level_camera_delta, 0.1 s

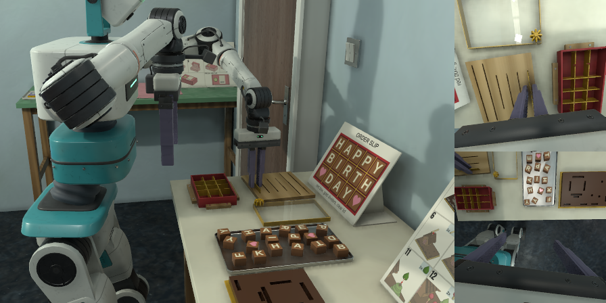R -118 318 935, 0 100 0, 5 0 -100, 128. L 93 537 1274, 0 100 0, -96 0 -26, 13. Base. Camera 562, 0 33 95, 100 -2 0

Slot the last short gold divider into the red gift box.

R500500500 L500500500500500500488 B500500500
